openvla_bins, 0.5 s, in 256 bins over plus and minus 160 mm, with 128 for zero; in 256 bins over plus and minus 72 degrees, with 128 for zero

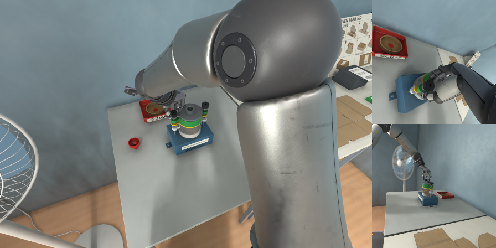R -40 -39 587, 0 67 74, 51 -64 57, 34, tips 13 16 105, 20 62 105, 5 62 106, -8 33 53. Base. Head -22 48. Camera 580, 0 -67 -74

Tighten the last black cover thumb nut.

128 129 127 127 72 66 105 128 129 128 128 128 128 128 128 128 128 128 128 128 128 128 128 128
